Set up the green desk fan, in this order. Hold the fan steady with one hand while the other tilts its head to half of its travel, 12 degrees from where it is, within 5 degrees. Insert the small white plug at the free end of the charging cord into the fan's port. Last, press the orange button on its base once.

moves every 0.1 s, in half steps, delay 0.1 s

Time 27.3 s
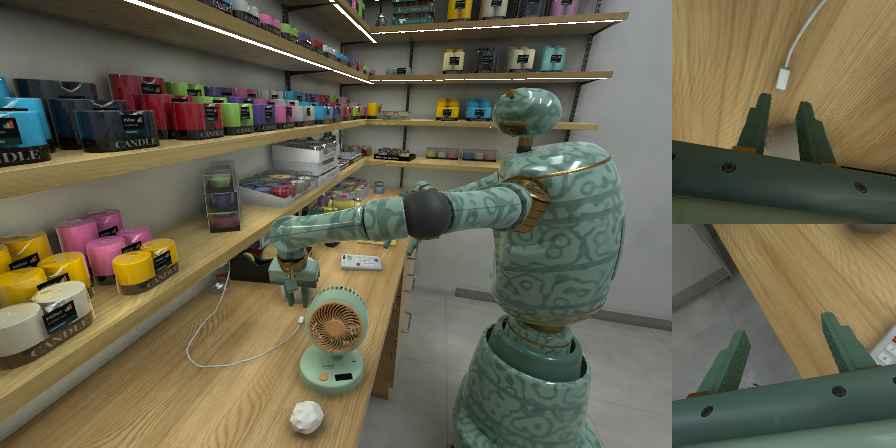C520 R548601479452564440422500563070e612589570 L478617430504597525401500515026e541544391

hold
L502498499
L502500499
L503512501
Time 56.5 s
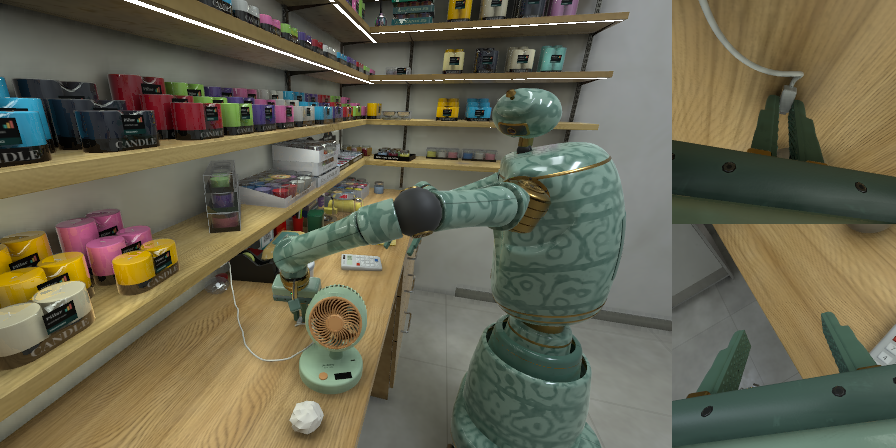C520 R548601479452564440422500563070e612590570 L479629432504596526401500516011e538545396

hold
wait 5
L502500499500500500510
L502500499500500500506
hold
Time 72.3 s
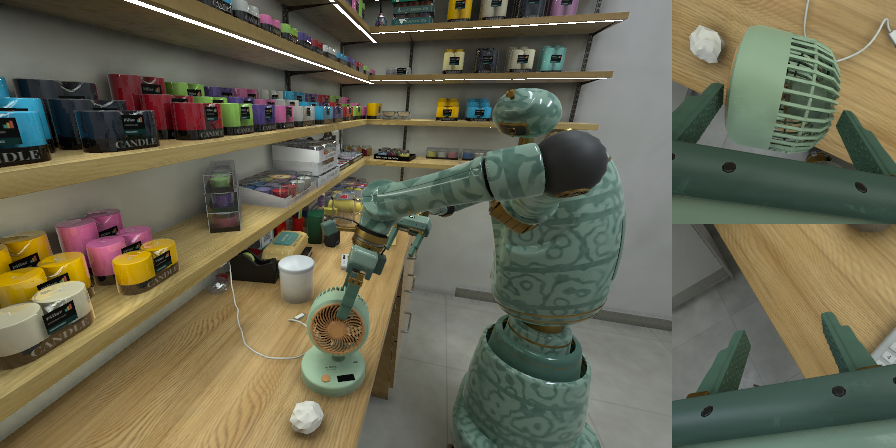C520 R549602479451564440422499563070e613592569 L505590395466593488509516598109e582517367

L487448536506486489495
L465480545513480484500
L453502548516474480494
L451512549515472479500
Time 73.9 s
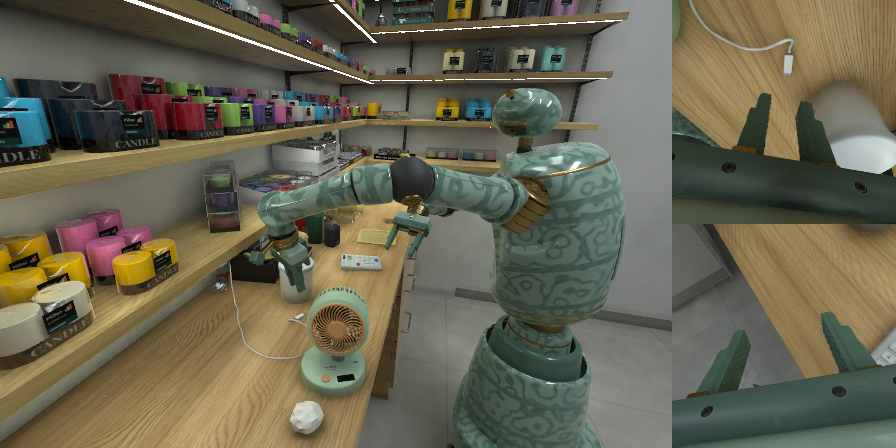C520 R549602479451564440422499563070e613592569 L478605433516597517440497580026e536532406

L497562503498486496500
L502532499
L502510499
hold
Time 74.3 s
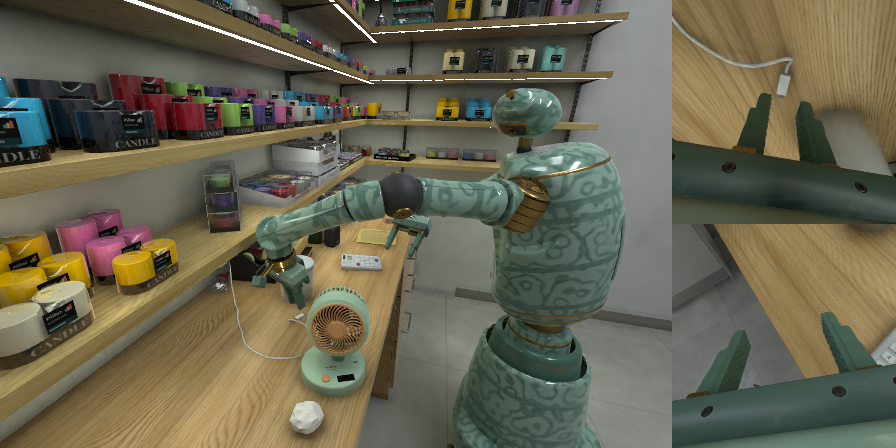C520 R549602479451564440422499563070e613592569 L477619434519596518432500573026e533541411

L500498500
hold
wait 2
L500496500
hold
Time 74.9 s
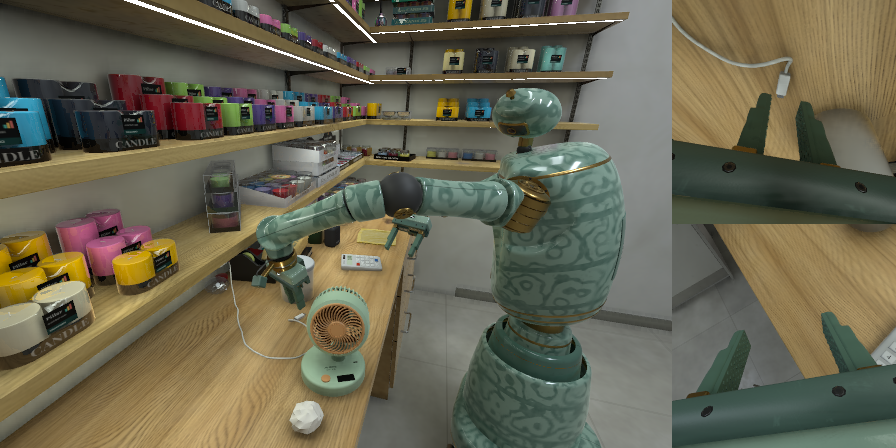C520 R549602479451564440422499563070e613592569 L477619434519597518432499573026e533540411

hold
hold
L504512498500492500500
L504524500500486500496
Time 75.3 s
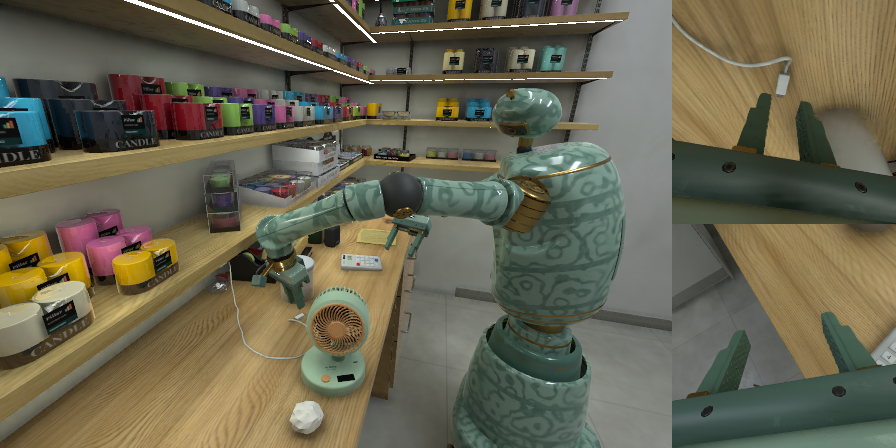C520 R549602479451564440422499563070e613592569 L477619434519597518431499573026e533540411

L507538501500480500500
L508542503500478500500
L507536501500484500500
L503522501
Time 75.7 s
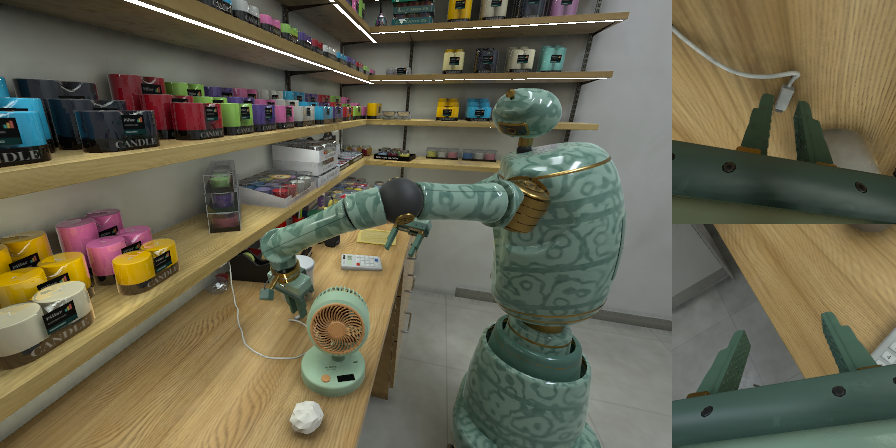C520 R549602479451564440422499563070e613592569 L478627435516596521422500562022e533543409

L502512499
L500506500
hold
hold
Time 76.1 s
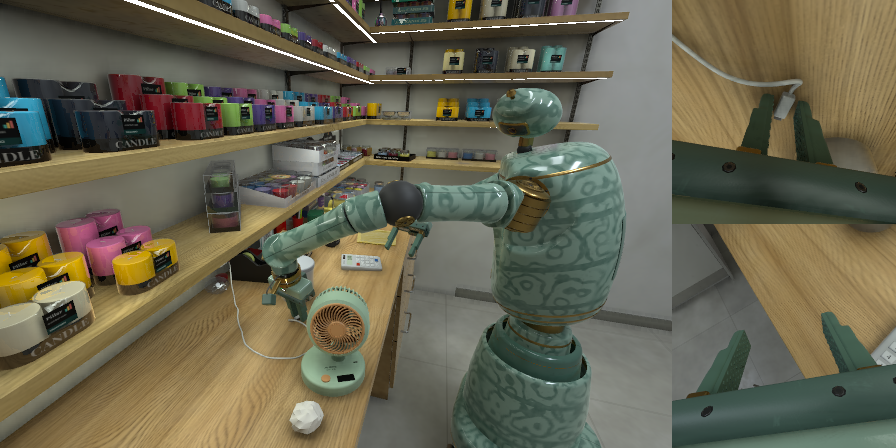C520 R549601479451564440422499563070e613592569 L478629435516597521421500561021e533544409

L502504499498500501479
L502502499
hold
hold
hold
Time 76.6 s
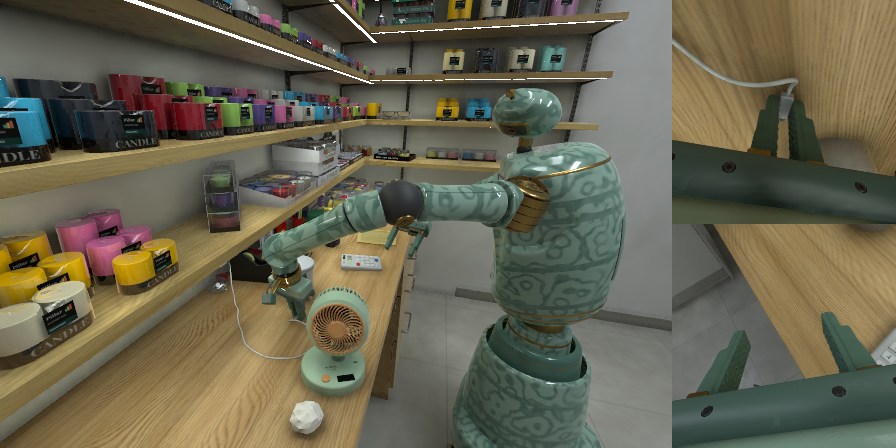C520 R549602479451564440422499563070e613592569 L478629435515597520421499561011e533544409

hold
L502486499
L502472499
L502462499
L501464497
L502478499
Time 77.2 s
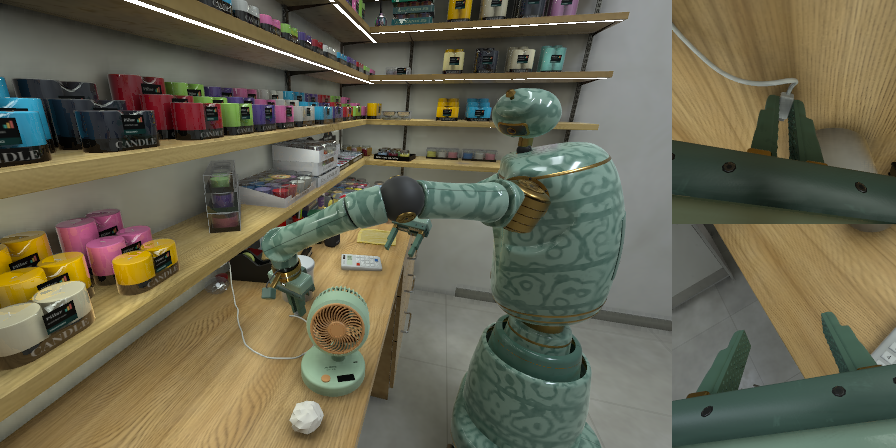C520 R549602479451564440422499563070e613592569 L478625435515597520421500561011e534541408

hold
L500498500
hold
hold
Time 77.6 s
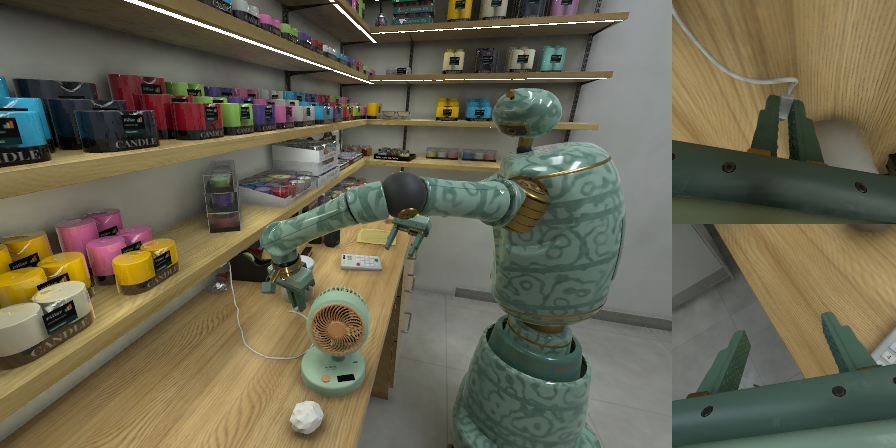C520 R549602479451564440422499563070e613592569 L478622435515597520421500561011e534540408

L502486499e501498493
L500472496500502500500e506492489
L495462478502508506500
L488460455504516514500
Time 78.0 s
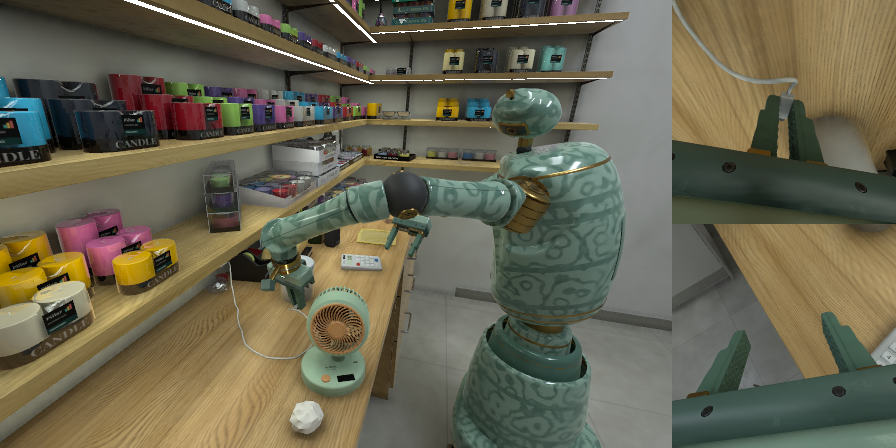C520 R549602479451564440422499563070e613592569 L478620434515597520421500561011e535539407

L484464435506524519500
L479466424507528521500
L477468419505530522500
L478470420505530524500
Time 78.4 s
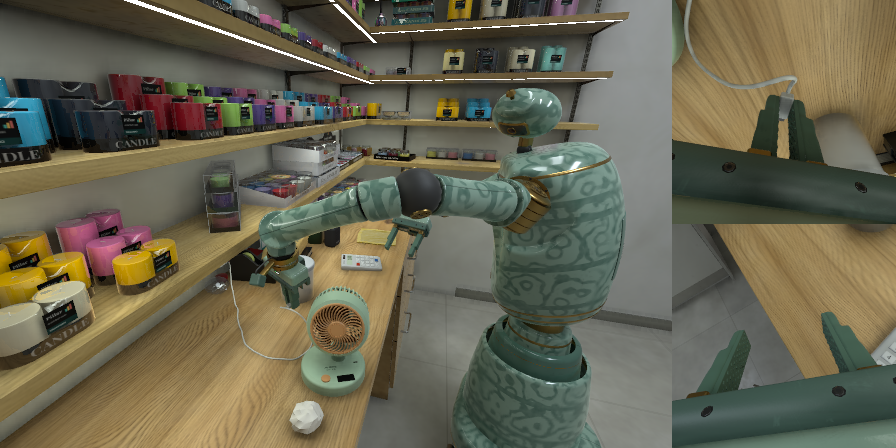C520 R549602479451564440422499563070e613592569 L475612424508597522430490571011e539536398

L481474423505530524500
L487476427505530524500
L493482431506530526500
L498488438509528527500
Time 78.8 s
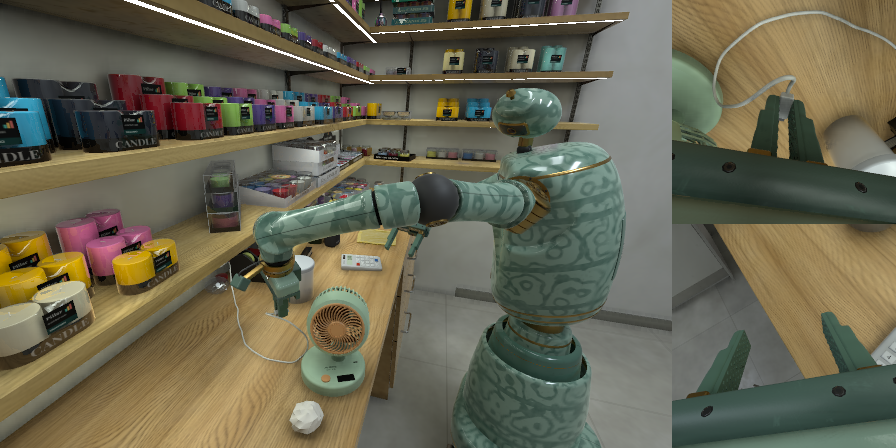C520 R549602479451564440422499563070e613592569 L470606406495596526453475585011e544537389

L507494443511526526500
L512496450511526526500
L516500454511526526500
L518502456513526525500
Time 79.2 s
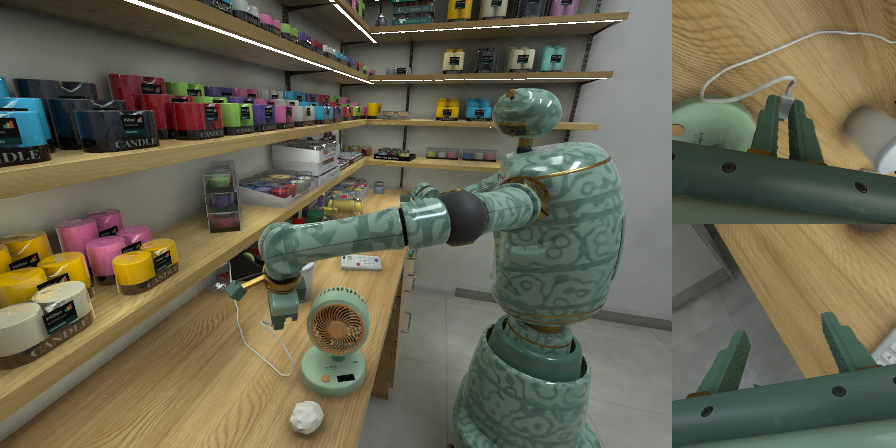C520 R549602479451564440422499563070e613592569 L471604393483592535476462589011e552543378

L519504457513526525500
L521502457511526526500
L522502459511526528500
L522502459511526526500e530552488
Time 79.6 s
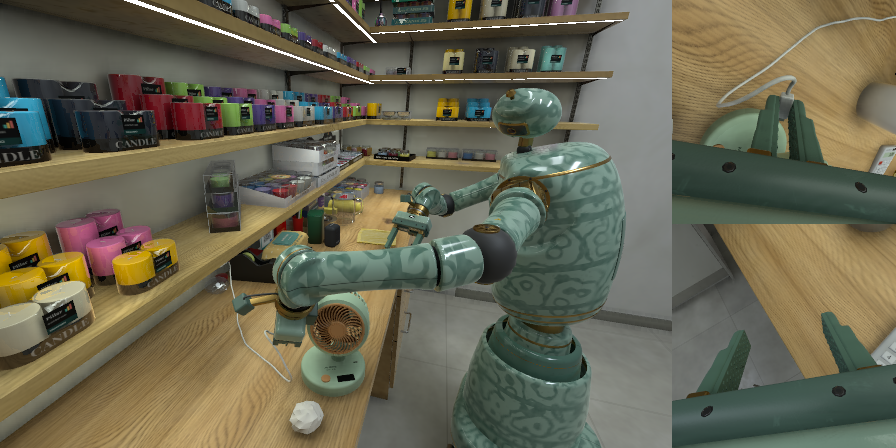C520 R549602479451564440422499563070e613592569 L475605384473585546502453588011e561556369

L525504461511526526500e526532489
L527504467511526526500
L530504473511526526500
L532502478511526528500
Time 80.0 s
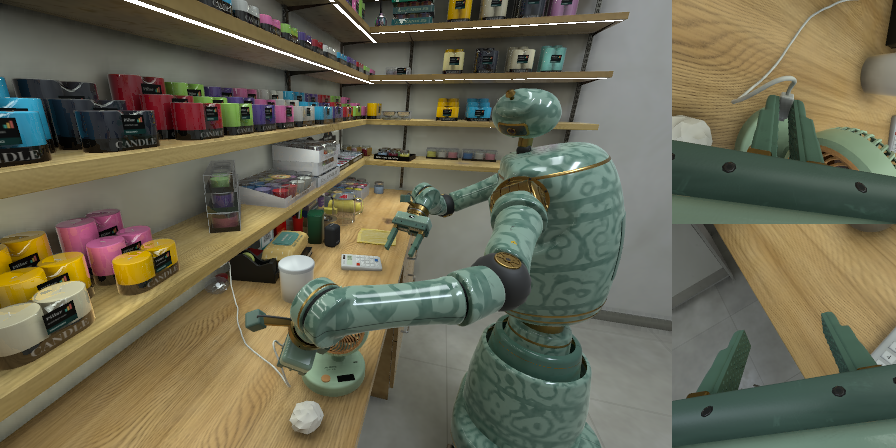C520 R549602479451564440422499563070e613592569 L479606377468576557524449582011e567565367

L535506481510524528500
L540508486508524529500
L542508491508524529500
L543508495508524529500
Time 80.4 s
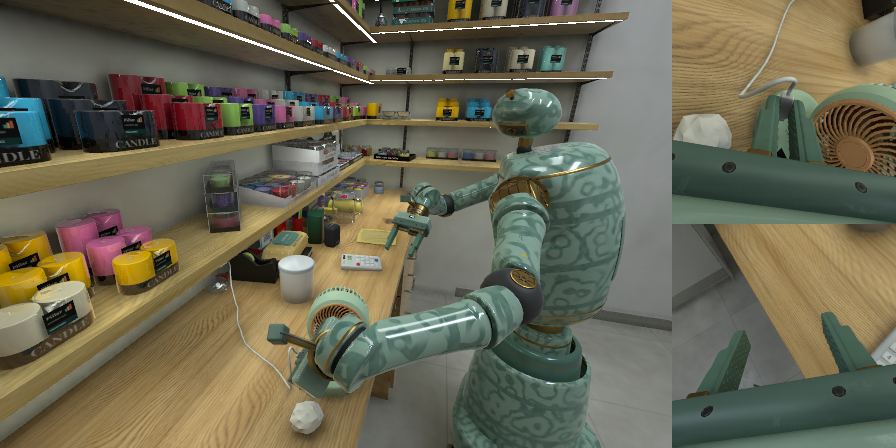C520 R549602479451564440422499563070e613592569 L487607371464563569551452571011e572571365

L547508498510524530500
L548508502510524530500
L549510503508524529500
L549510503508524529500
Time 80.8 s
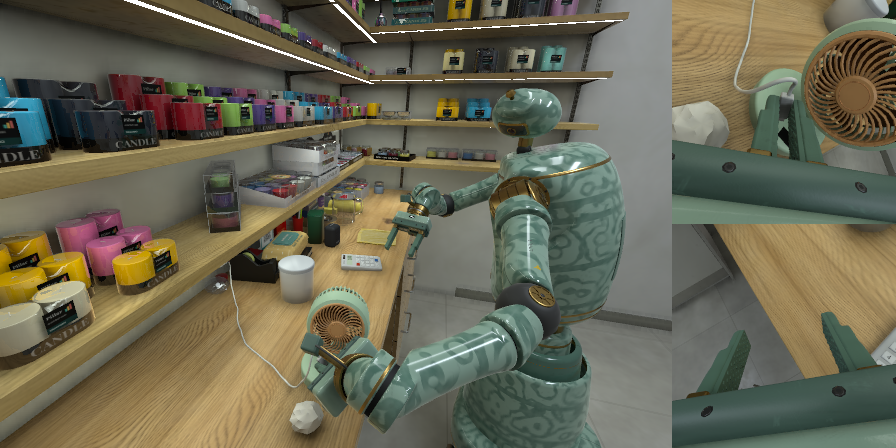C520 R549602479451564440422499563070e613592569 L496609371464552577570460560011e579577364

L551508503510524528500
L551510503510522530500
L551510507509524531500
L550512516508524529500
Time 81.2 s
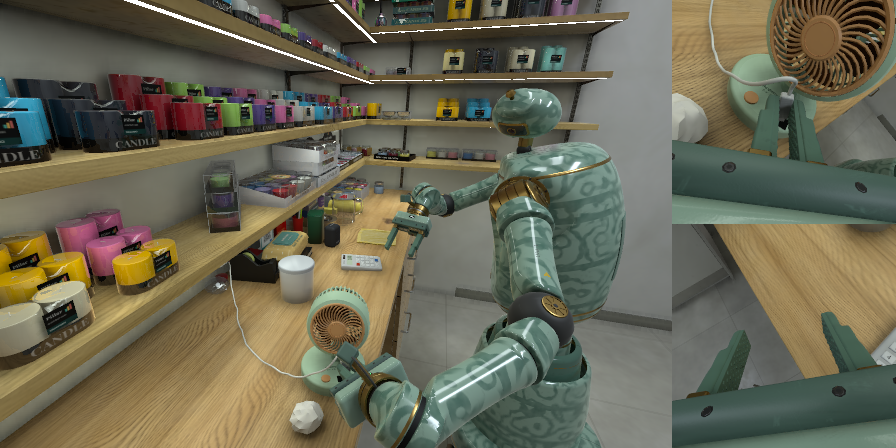C520 R549602479451564440422499563070e613592569 L507612371468538586587476543011e585581363

L543514541507526527500
L536518561506528526500
L527516565504524520500
L518512553504518514500
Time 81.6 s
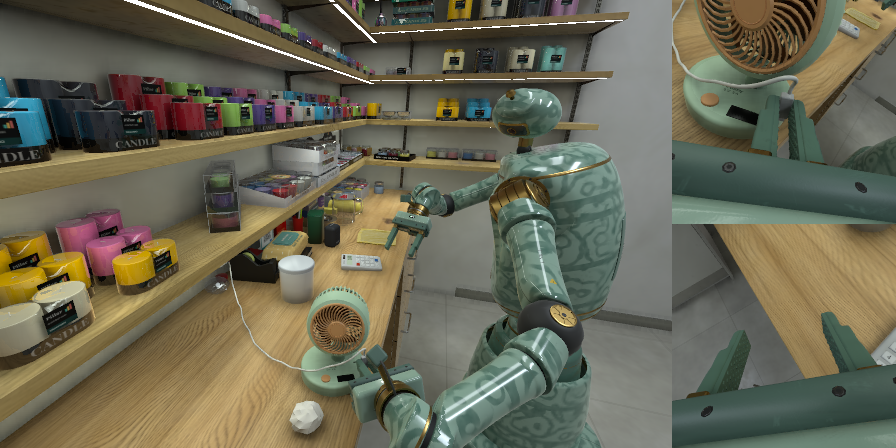C520 R549602479451564440422499563070e613592569 L516615379477528593596494526011e590585364

L509506531
L503502512501504502500
hold
hold
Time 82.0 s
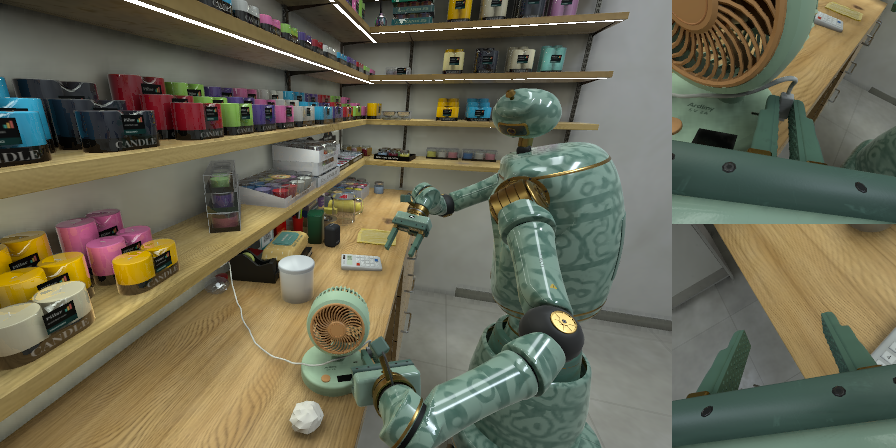C520 R549602479451564440422499563070e613592569 L518617386483526595598500517011e591588365

L496500500498500510500
L488502503497500519500
L482504503495500526500
L479506502495500526500
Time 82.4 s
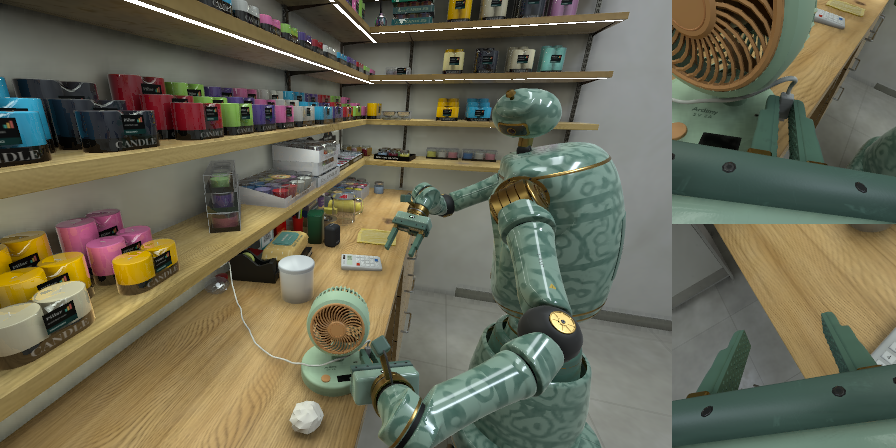C520 R549602479451564440422499563070e613592569 L517617386482526595598506517011e591588365

L478504500496498521500
L482502499497498514500
L487500501
L493502503
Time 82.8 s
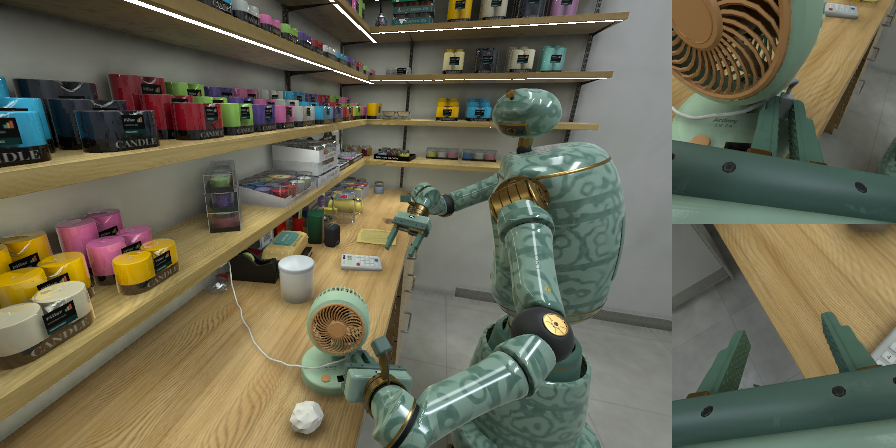C520 R549602479451564440422499563070e613592569 L513618387478526594596521517011e589590366

L497504503
L499506503
L501506502
L501508502
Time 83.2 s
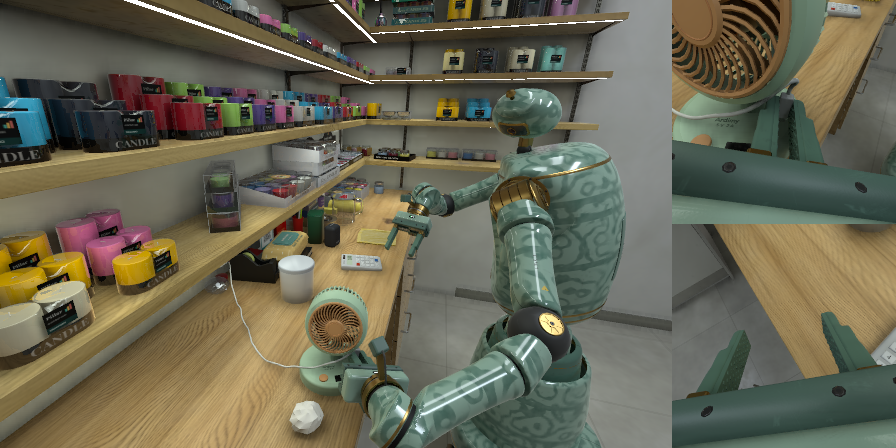C520 R549601479451564440422499563070e613592569 L512619387477525594596522517011e588590367

hold
hold
L501504502496500506500
L502502499496500512500e509512505
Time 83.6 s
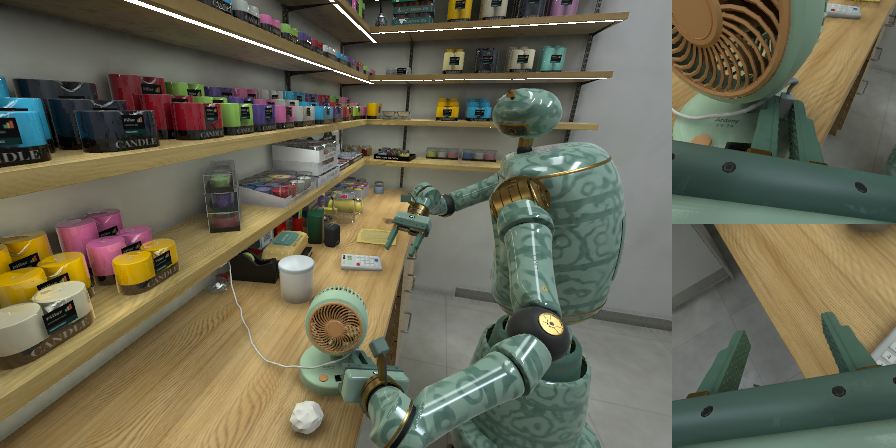C520 R549602479451564440422499563070e613592569 L512619387477524594596523518011e588590367

L502498499496500512500
L502496499498500510500
L500496500
L498496501
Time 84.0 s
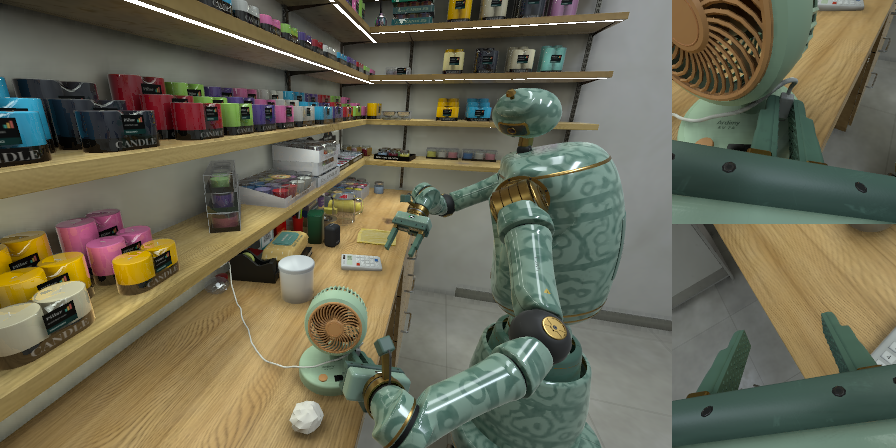C520 R549602479451564440422499563070e613592569 L512619387475525594594531517011e589592367

L498498501
L500502500
L501504502
hold
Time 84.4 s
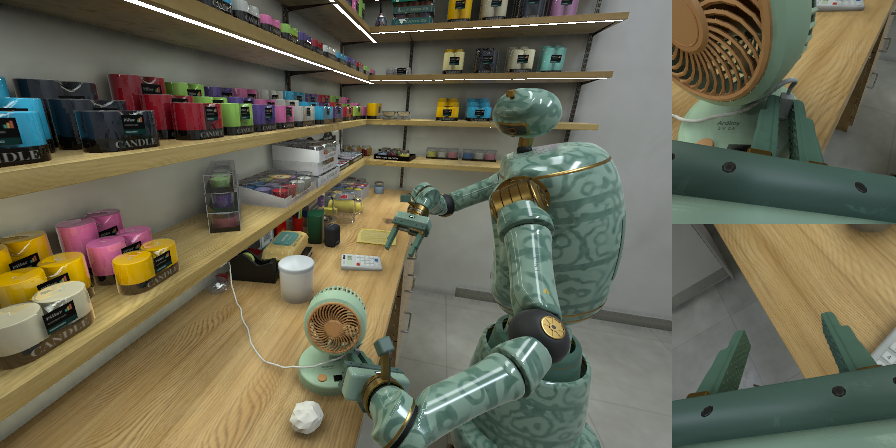C520 R549601479451564440422499563070e613592569 L511619387475525594594531517011e589592368

L502504499
L502504499
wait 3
L502502499499500498500
L502502499501500491500
L502502499502500484500
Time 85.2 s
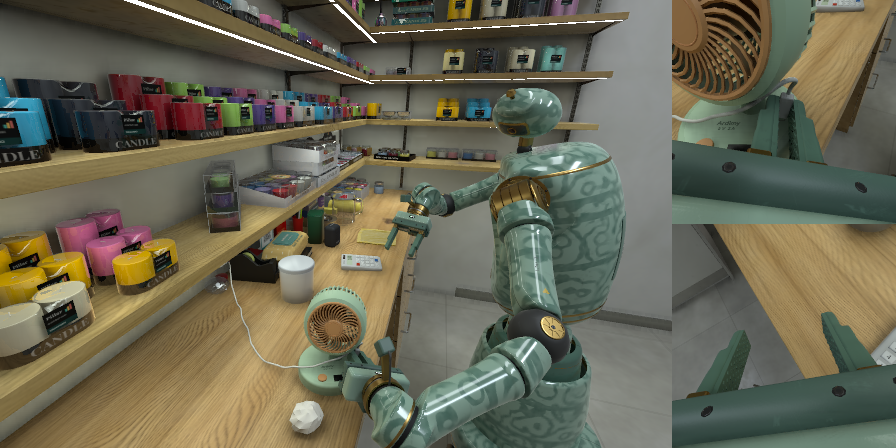C520 R549602479451564440422499563070e613592569 L511619387475524594593531517011e589592368

L500502500503500477500
L499502498503500471500
L497504497503500466500
L497504497504500468500
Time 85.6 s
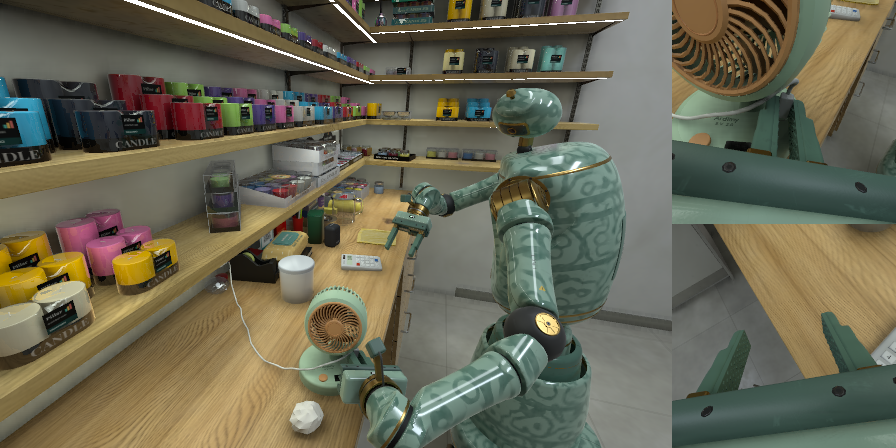C520 R549602479451564440422499563070e613592569 L511619387479525595597516518011e586590367

L499508498502500478500
L499512498500500489500
L501512497
hold
